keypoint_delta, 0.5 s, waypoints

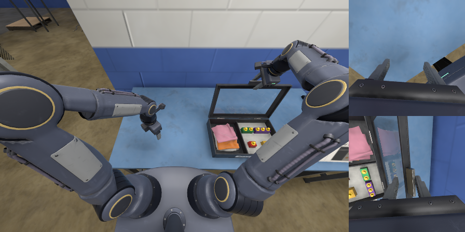R 446 418 516, 0 93 38, 1 -38 93, 39. L -114 573 299, 0 100 0, 70 0 -71, 80. Base. Head 0 54. Camera 743, 0 81 58, 100 0 0

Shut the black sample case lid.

R500493461500498505500503493 L500500500 E499500
